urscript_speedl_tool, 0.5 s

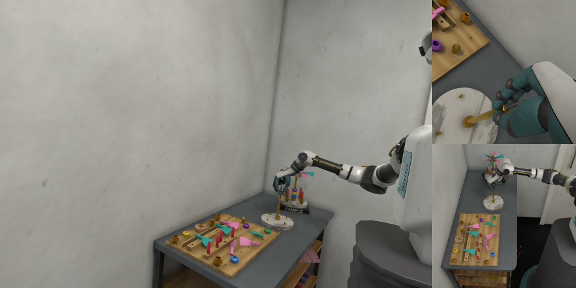R 376 373 1277, 0 100 0, -93 1 36, 1, tips 15 38 124, 24 52 124, 6 58 125, -9 41 58, -21 40 52. Base. Camera 545, 1 12 99, 100 -9 0

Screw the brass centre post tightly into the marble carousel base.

speedl(in_tool([0.003, 0.000, -0.001, -0.01, 0.00, 0.84]), a=5)
rq_move(255)
set_thumb([0.000, -0.003, 0.001])
set_index([0.000, 0.000, 0.000])
set_middle([0.000, 0.000, 0.000])
set_ring([-0.001, 0.004, -0.005])
set_little([-0.001, 0.002, -0.001])
set_base([0.000, 0.000, 0.000])
